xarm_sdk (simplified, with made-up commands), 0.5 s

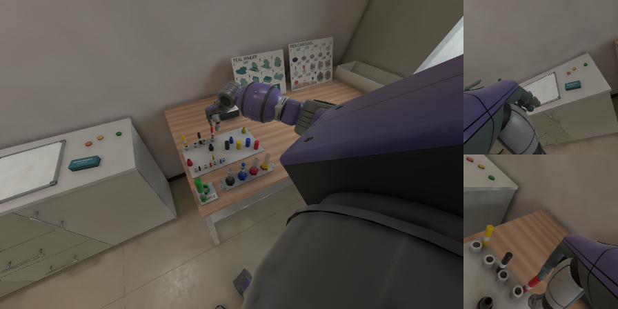R 567 -399 104, 0 1 -100, 100 -6 0, 13, tips 15 27 124, 15 67 126, 6 43 73, -10 40 66. L 447 264 445, 0 0 -100, -100 0 0, 96, tips 15 12 123, 21 -106 124, 4 -106 125, -13 -107 122. Base. Head -45 50. Camera 104 -55 577, 45 -45 -77, -71 -71 0
right.set_servo_cartesian([567.3, -399.1, 104.1, 180.0, -0.3, 86.4])
right.set_gripper_position(117)
right.move_thumb(14.8, 26.9, 124.5)
right.move_index(15.2, 67.4, 125.7)
right.move_middle(6.1, 42.9, 73.3)
right.move_ring(-9.9, 40.1, 65.6)
left.set_servo_cartesian([446.8, 264.4, 445.2, -179.9, 0.0, -90.0])
left.set_gripper_position(850)
left.move_thumb(15.1, 12.0, 123.1)
left.move_index(21.1, -105.7, 124.2)
left.move_middle(4.0, -106.2, 125.3)
left.move_ring(-12.5, -106.9, 121.5)
base.move(0.0, 0.0, 0.0)
head.move(-45.0, 50.0)

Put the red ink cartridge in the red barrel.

right.set_servo_cartesian([597.0, -406.2, 93.9, 179.8, 0.0, 85.9])
right.set_gripper_position(118)
right.move_thumb(14.6, 27.1, 124.1)
right.move_index(15.7, 67.6, 125.5)
right.move_middle(6.0, 43.7, 74.1)
right.move_ring(-9.9, 40.1, 65.7)
left.set_servo_cartesian([446.5, 264.5, 445.2, -179.9, -0.1, -90.0])
base.move(0.1, -0.1, 0.0)
